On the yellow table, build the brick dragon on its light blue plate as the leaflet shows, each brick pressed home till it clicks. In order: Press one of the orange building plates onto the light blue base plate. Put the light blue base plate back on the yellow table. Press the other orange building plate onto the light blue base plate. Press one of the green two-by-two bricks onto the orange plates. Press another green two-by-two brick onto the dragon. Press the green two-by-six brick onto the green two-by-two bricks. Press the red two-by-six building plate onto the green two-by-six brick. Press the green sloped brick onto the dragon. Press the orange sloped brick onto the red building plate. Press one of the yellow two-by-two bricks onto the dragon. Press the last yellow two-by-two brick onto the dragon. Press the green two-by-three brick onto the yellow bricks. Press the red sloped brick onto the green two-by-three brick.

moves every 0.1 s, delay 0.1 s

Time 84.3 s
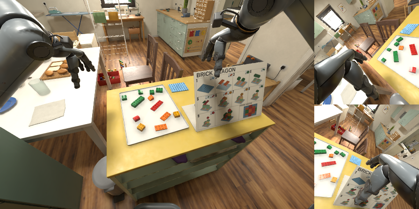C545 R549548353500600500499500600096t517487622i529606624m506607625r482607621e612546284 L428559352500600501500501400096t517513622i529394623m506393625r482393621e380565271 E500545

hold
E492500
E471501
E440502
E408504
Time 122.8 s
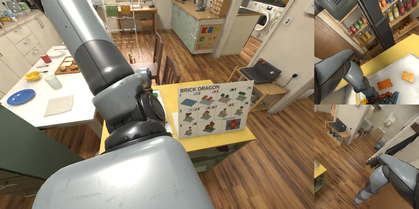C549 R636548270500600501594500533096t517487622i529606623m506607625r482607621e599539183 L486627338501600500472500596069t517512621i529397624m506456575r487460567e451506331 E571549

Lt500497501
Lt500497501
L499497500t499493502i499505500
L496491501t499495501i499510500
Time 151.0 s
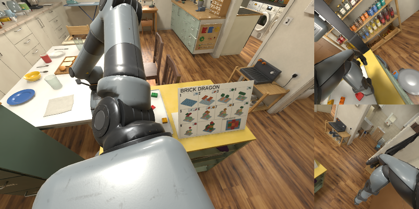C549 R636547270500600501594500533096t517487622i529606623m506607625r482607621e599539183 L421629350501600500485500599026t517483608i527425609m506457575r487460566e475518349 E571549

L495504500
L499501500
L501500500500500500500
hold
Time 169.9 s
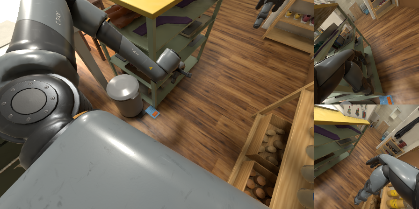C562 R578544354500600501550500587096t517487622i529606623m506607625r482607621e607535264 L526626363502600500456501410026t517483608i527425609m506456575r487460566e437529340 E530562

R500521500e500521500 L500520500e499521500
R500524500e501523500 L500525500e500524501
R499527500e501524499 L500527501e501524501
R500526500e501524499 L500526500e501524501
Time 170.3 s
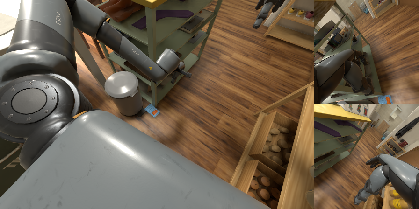C562 R578545354500600501550500587096t517487622i529606623m506607625r482607621e607535263 L526627363502600500456501410026t517483608i527425609m506456575r487460566e437529340 E530562

R500521500e500521500 L500521500e499521500
R500519500e500520500 L500519500e499520500
R500519500e500519500 L500518500e499519500
R500519500e500519500 L500519500e500518500
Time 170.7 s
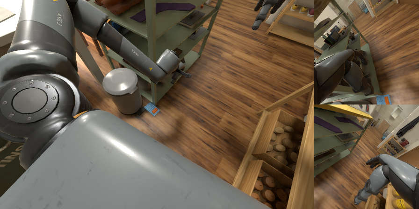C562 R578546354500600501550500587096t517487622i529606623m506607625r482607621e607536263 L526627363502600500456500410026t517483608i527425609m506456575r487460566e438530340 E530562

R500520500e500520500 L500520500e500519500
R500520499e500520500 L500520499e499520500
R500521500e500521500 L500521500e499521500
R500519500e500520500 L500520500e499520500
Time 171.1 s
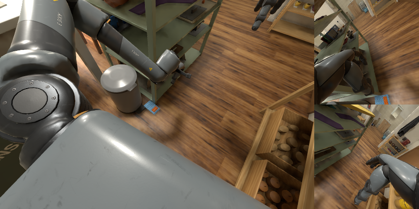C562 R578546354500600501550500587096t517487622i529606623m506607625r482607621e607536263 L526627363502600500456501410026t517483608i527425609m506456575r487460566e438530340 E530562

R500518500e500519500 L500519500e499519500
R500519500e500519500 L500519500e500519500
R500520500e500520500 L500519500e500519500
R500520500e500520500 L500520500e500519500
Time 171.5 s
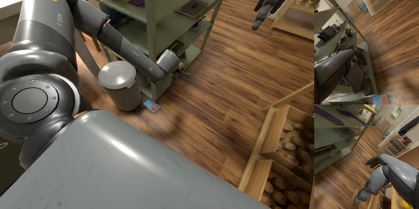C562 R578545354500600501550500587096t517487622i529606623m506607625r482607621e607535263 L526627363502600500456501410026t517483608i527425609m506456575r487460566e438530340 E530562

R500519499e500520500 L500520500e499519500
R500520499e500521500 L500521500e499521500
R500521500e500521500 L500520500e499521500
R500520500e500520500 L500519500e499519500
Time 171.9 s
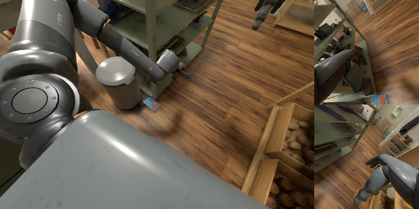C562 R578545354500600501550500587096t517487622i529606623m506607625r482607621e607535263 L526627363502600500456501410026t517483608i527425609m506456575r487460566e438530340 E530562

R500519500e500519500 L500519500e500518500
R500519500e500519500 L500519499e500519500
R500517500e500518500 L500517500e499518499
R500513500e499517501 L500514500e498516498
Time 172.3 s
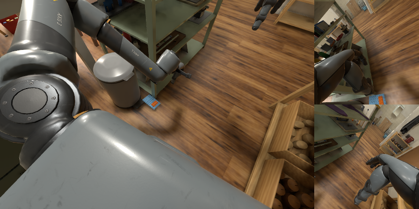C562 R578545354500600501550500587096t517487622i529606623m506607625r482607621e607536263 L526627363502600500456501410026t517483608i527425609m506456575r487460566e438530340 E530562

R500508500e499511501 L500509500
hold
hold
hold
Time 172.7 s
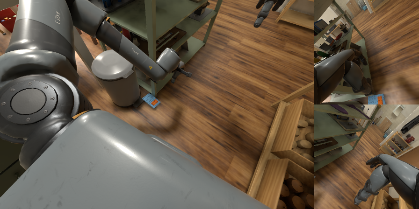C562 R578544354500600501550500587096t517487622i529606623m506607625r482607621e607536264 L526626363502600500456501410026t517483608i527425609m506456575r487460566e437530340 E530562

R500502500
hold
L499501499t500497500i500503500
L497506496t500495500i500505500
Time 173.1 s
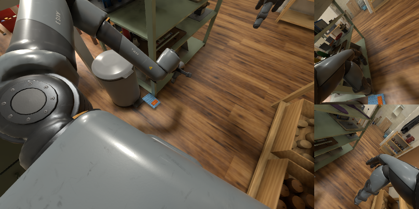C562 R577544354500600501550500587096t517487622i529606623m506607625r482607621e607536264 L526626363502600500456501410026t517483608i527425609m506456575r487460566e437530340 E530562

L494513493501499501500i500505500
L492519490502499501500i500505500
L490522488502499502500t500498500i500505500
L489526487502498502500i500505500
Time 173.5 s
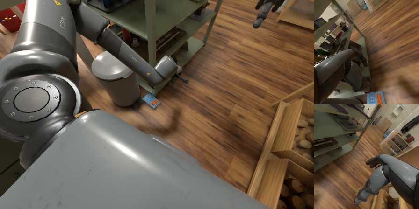C562 R578544354500600501550500587096t517487622i529606623m506607625r482607621e607536264 L523632360500600502457501410018t518478608i526431609m506456575r487460566e437533341 E530562

L488529486503498502500t500497500i500505500
L486532486503498502500t500497500i500505500e507519503
L484534487503498503500t500496500i500505500
L483536490503497503500t500496500i500505500
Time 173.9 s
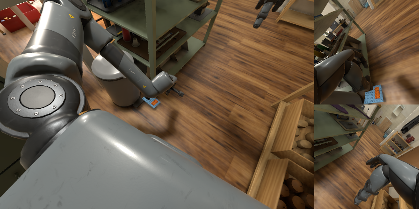C562 R578544354500600501550500587096t517487622i529606623m506607625r482607621e607536264 L517645354496600506460504408011t518475608i525437609m506456575r487460566e439541342 E530562

L483537492503497503500t500496500i500505500
L483538495503497503500t500496500i500505500e500532498
L482538499503497503500t500496499i500505500e498533496
L481538504503497503500i500505500e501528496
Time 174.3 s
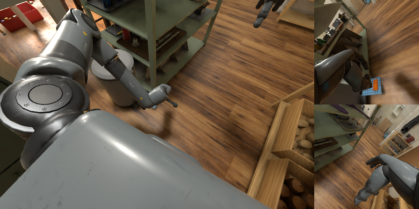C562 R578544354500600501550500587096t517487622i529606623m506607625r482607621e607536264 L510661352491599510464506407004t518470608i525444609m506456575r487460566e441552342 E530562

L481538507503498503500t500496500i500505500e505525496
L481537510503498504500t500496500e505522496
L482535512503498503500t500496500e505520496
L483532513503498503500t500495500e502522494
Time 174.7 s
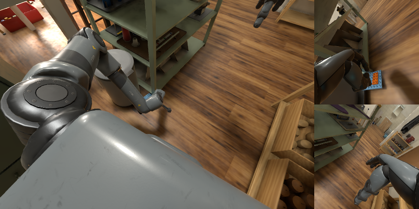C562 R578544354500600501550500587096t517487622i529606623m506607625r482607621e607536264 L501677355485598514467508406000t518465608i524449609m506456575r487460566e442564340 E530562

L485529514503498503500t500495500e496525491
L486527514502498502500t500495500
L487524512502498502500t500498499i500501499
L489519511t500498498i500503498m500500499
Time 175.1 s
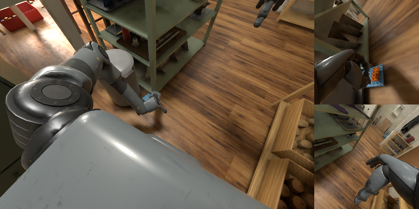C562 R578544354500600501550500587096t517487622i529606623m506607625r482607621e607536264 L494690361481597516469510405000t518461608i524449610m506456575r487460566e442573337 E530562

L492515508501499501500m500500497r500500498
L495508505501499501500t500498499r500500497
L498503502m500500497r500500497
Lm500500497r500500497
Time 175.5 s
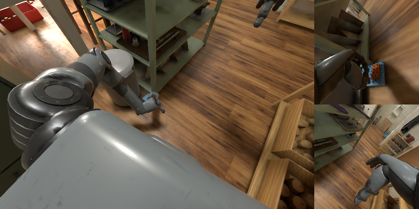C562 R578544354500600501550500587096t517487622i529606623m506607625r482607621e607536264 L491695365479596518471511405000t517461607i524450609m506456572r487460564e443578335 E530562

Lr500499498
L500501500
L500507502m500500499
L500513504
L500516504
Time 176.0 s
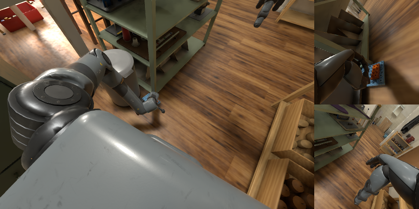C562 R578544354500600501550500587096t517487622i529606623m506607625r482607621e607536264 L491696365479596518471511405000t517461607i524450609m506456569r487459562e443579335 E530562

L500515502e507510495
L500511500e507507497
L500508500
L499505500
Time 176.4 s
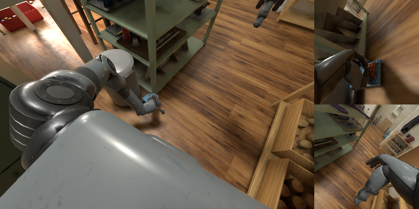C562 R577544354500600501550500587096t517487622i529606623m506607625r482607621e607536264 L491702366479596518471511405000t517461607i524450609m506456569r487459562e446583333 E530562

hold
hold
hold
L500501499
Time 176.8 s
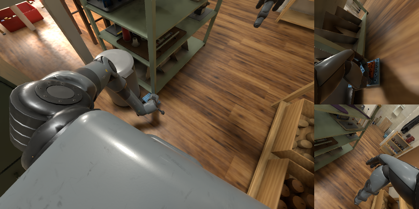C562 R578544354500600501550500587096t517487622i529606623m506607625r482607621e607536264 L491704366479596518471511405000t517461607i524450609m506456569r487459562e446584332 E530562

L500503498
L500505498
L499505498
L499504497
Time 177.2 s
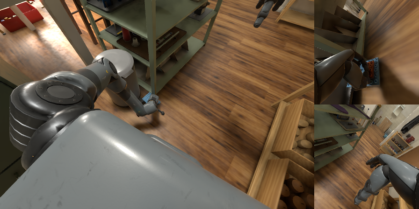C562 R578544354500600501550500587096t517487622i529606623m506607625r482607621e607536264 L491705365479596518471511405000t517461607i524450609m506456569r487459562e447585332 E530562

L500504496
L500504497
L500505497
L500505497
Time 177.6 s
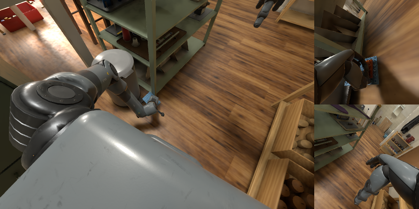C562 R578544354500600501550500587096t517487622i529606623m506607625r482607621e607536264 L491707364479596518471511405000t517461607i524450609m506456569r487459562e447587331 E530562

L500500500
L499499500t501496498i500504498r500500499
Lt501494498i499506497m500500498r500500497
Lm500500497
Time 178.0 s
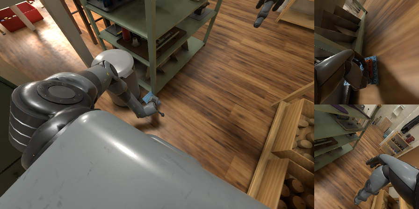C562 R578544354500600501550500587096t517487622i529606623m506607625r482607621e607536264 L491707364479596518471511405000t517460607i524450608m506456569r487459561e447587330 E530562

Lm500500497r500499497
Lm500500497r500499498
Lm500499498r500499498
L500501499t501497498i500503498m500499497r500499498
L501502499t501499499i500501499m500499500r500499500
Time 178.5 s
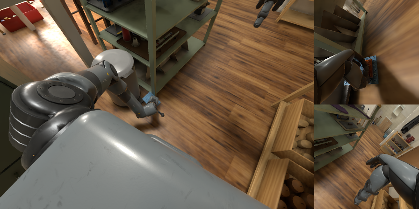C562 R578544354500600501550500587096t517487622i529606623m506607625r482607621e607536264 L491707364479596518471511405000t517460607i524451609m506456564r486458557e447587330 E530562

L502502498t501500499m500500502r500501502
L503502497t501497498i500503498m500501504r500501503
L504502496t502495498i500505497m500500501r500501501
L505501496t502494498m500500499r500500499
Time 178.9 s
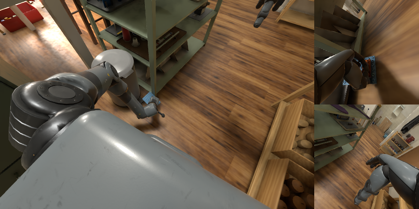C562 R578544354500600501550500587096t517487622i529606623m506607625r482607621e607536264 L492708363479596518471511405000t517461607i524450608m506456566r487458559e448588330 E530562

L505501496m500499498r500499498
L505502495m500500498
L506503495
L506503496m500500499
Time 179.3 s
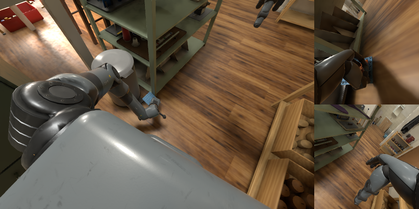C562 R578544354500600501550500587096t517487622i529606623m506607625r482607621e607536264 L494709361479596518471511405000t517460607i524451608m506455564r486457557e449589329 E530562

L504503497
L503503497
L502502497t501497499i500503499m500499498r500499498
Lt501499500i500501500m500500501r500501500
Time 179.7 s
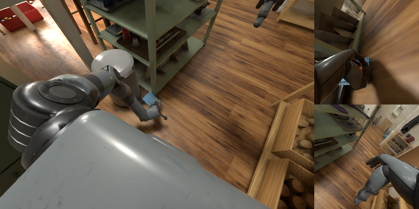C562 R578544354500600501550500587096t517487622i529606623m506607625r482607621e607536264 L496710359479596518471511405000t517460607i524451608m506455564r486457557e450591328 E530562

L500500500t501500499i500500499m500501503r500501502
Lm500501504r500502504
Li500501499m500501503
L500496500m500500502r500501502
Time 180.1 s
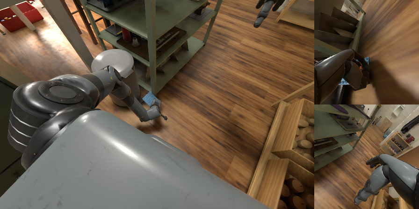C562 R578544354500600501550500587096t517487622i529606623m506607625r482607621e607536264 L496710359479596518471511405000t517461607i524450608m506456566r487458559e450591328 E530562

L500490500t500499500m500500502
L496487504r500500501
L490487510
L488492512
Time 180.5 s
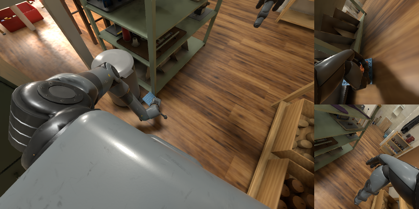C562 R578544354500600501550500587096t517487622i529606623m506607625r482607621e607536264 L494706360479596518471511405000t517461607i524450608m506456568r487459560e448589329 E530562

L489500510
L492506506
L495506504e503502499
L499505502t501498499
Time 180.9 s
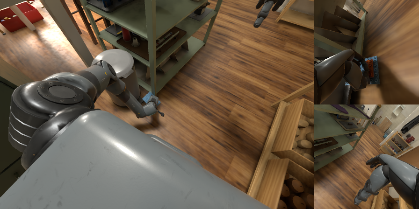C562 R578544354500600501550500587096t517487622i529606623m506607625r482607621e607536264 L490707364479596518471511405000t516461607i524450608m506456569r487459561e445587330 E530562

L499503502
L499502500t501497499i500503499r500500501
L499502500t502494498i500505497m500500499r500500499
Li500506497m500500497r500499498
hold
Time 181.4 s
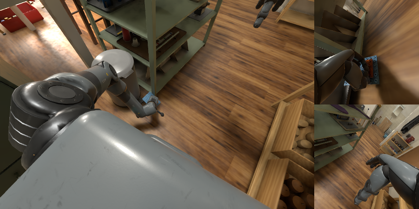C562 R577544354500600501550500587096t517487622i529606623m506607625r482607621e607536264 L490707365479596518471511405000t517461606i524450608m506456568r487459561e446588330 E530562

Lm500500497r500499497
L500502499m500499498
L501503498m500499498
L503503497
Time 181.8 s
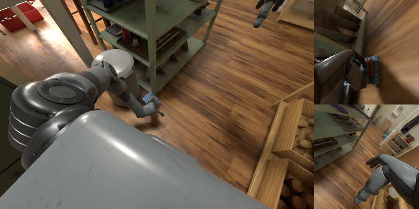C562 R578544354500600501550500587096t517487622i529606623m506607625r482607621e607536264 L490707365479596518471511405000t517461607i524450608m506455564r486458557e446588330 E530562

L504503496
L504502495
L504502495
L505502496
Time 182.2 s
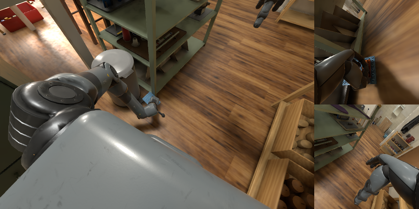C562 R578544354500600501550500587096t517487622i529606623m506607625r482607621e607536264 L492708363479596518471511405000t517460607i524451608m506455564r486458557e447589329 E530562

L505501496r500500499
L505502496
L504504497
L503504497
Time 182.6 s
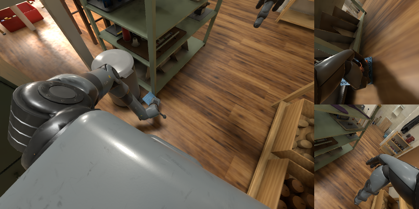C562 R578544354500600501550500587096t517487622i529606623m506607625r482607621e607536264 L494709361479596518471511405000t517460607i524451608m506455564r486458556e448590329 E530562

L504503497
L505502497t501497499i500502499m500500499r500499499
L505502496t501499500i500500499m500500501r500500501
L505501495m500501503r500501503
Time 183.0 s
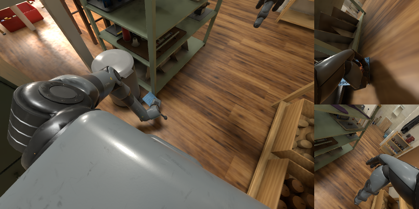C562 R578544354500600501550500587096t517487622i529606623m506607625r482607621e607536264 L496711360479596518471511405000t516460607i524451608m506455563r486457556e450592327 E530562

L505500495t501499499m500501504r500501504
L505500496i500501499m500501503r500501503e505499501
Lm500500502
Lr500501501
